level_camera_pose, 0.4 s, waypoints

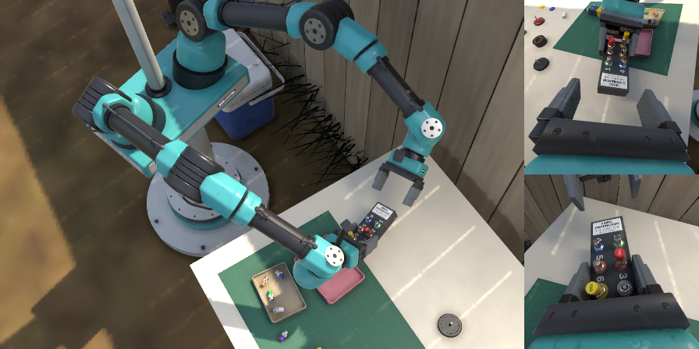R 121 1512 598, 71 38 59, 70 -29 -65, 60. L 205 1468 700, -48 47 -74, -70 31 65, 90. Camera 1585, -9 88 46, 100 10 0
R530878400571538559570471435060 L551867425452547426430531565090

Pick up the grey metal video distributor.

R530878400571538559570471435050 L545876416452548427430529565078
